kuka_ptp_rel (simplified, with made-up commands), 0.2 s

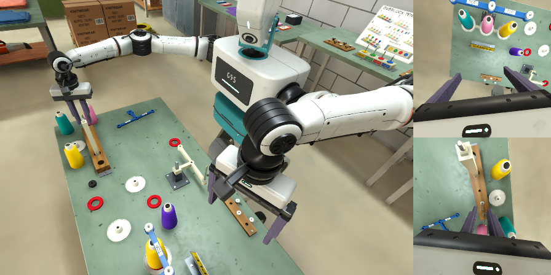R joints 96 29 -103 39 -79 88 -61, 630 -340 860, 0 0 -100, 94 -34 0, 29. L joints -14 132 21 95 -49 88 -142, 409 390 1048, 0 0 -100, 34 -94 0, 128. Torso joints 275. Base. Camera 610 525 1499, -42 -58 -70, -84 53 6

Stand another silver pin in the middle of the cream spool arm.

R: PTP_REL {A1 -2.19, A2 -0.02, A3 -0.05, A4 0.08, A5 -0.34, A6 -2.22, A7 0.11}
